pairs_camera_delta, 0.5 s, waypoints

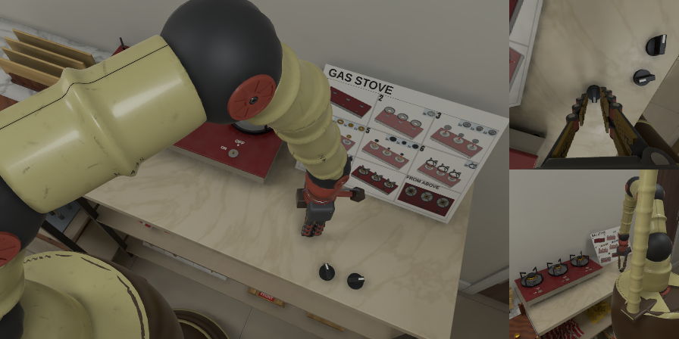R 139 135 944, 1 50 86, 2 86 -50, 26. Base. Camera 1790, -1 -50 -87

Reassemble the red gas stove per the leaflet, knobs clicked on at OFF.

position x=+0 y=+8 z=+14 rotation rx=+0.8 ry=-0.2 rz=-0.4 grip=-26 | base forward=+1 left=+0 turn_left=+0.1
